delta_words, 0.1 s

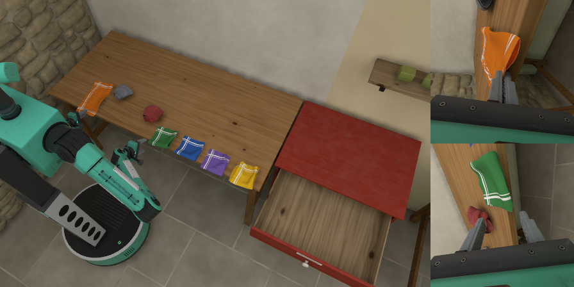R -463 1512 916, 36 62 70, -29 78 -55, 59. L -887 1576 1215, 35 30 89, -10 95 -29, 2. Base. Camera 2385, -3 85 52, 100 4 0

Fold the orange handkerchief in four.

R right 0 L down 4 near 1 tipaway 0 close 2
